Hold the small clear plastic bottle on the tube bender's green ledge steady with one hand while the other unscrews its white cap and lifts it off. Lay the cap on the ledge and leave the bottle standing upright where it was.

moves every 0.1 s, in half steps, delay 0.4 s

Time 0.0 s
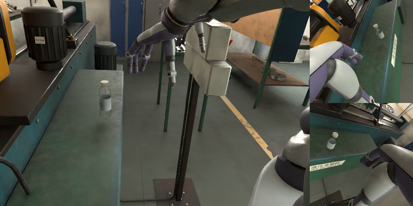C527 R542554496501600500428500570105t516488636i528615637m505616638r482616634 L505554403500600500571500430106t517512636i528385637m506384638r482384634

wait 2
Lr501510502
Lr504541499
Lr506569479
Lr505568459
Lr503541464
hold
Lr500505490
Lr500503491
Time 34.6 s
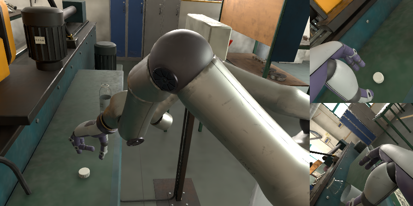C527 R477622507407508536536500593090t516498637i527604638m505605638r483605634 L459623405495600507594508466058t516486637i526411638m505411638r489469588

hold
hold
hold
hold
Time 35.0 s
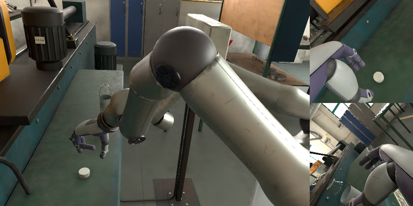C527 R477622506407507536536500593090t516498637i527604638m505605638r483605634 L459623405495600507594507466058t516486637i526411638m506411638r489469588

hold
hold
hold
hold
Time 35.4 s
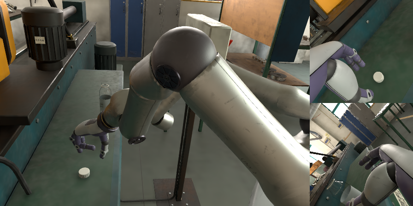C527 R477622506407507536536500593090t516498637i527604638m505605638r483605634 L459623405495600507594507466058t516486637i526411638m506411638r489469588

hold
hold
hold
hold
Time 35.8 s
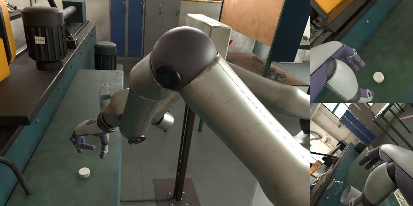C527 R477622506407507536536500593090t516498637i527604638m505605638r483605634 L459623405495600507594507466058t516486637i526411638m505411638r489469588

done
